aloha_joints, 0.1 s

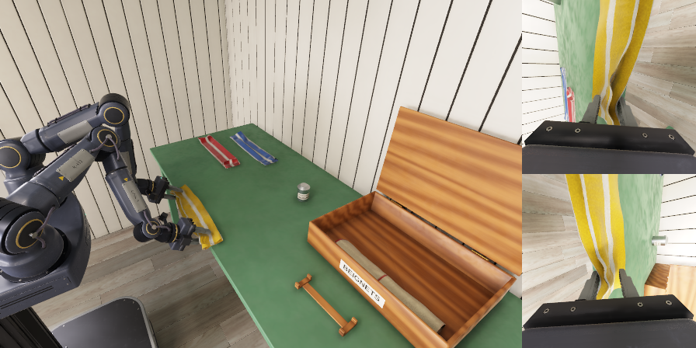R joints -45 97 -51 115 6 -56 -42, 527 -155 15, 82 0 -57, 57 -1 82, 36. L joints -19 76 -24 115 9 -60 -84, 528 156 16, 82 0 -58, -58 0 -82, 31. Torso joints 592. Base. Camera 306 -920 794, 44 71 -55, 85 -53 -1
[-0.333, 1.331, -0.424, 2.013, 0.149, -1.046, -1.470, 0.28, -0.786, 1.692, -0.883, 2.013, 0.102, -0.974, -0.727, 0.33, 0.592, 0.000, 0.000, 0.000]

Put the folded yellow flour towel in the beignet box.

[-0.338, 1.332, -0.423, 2.021, 0.154, -1.056, -1.471, 0.26, -0.789, 1.690, -0.882, 2.020, 0.101, -0.976, -0.726, 0.28, 0.592, 0.000, 0.000, 0.000]
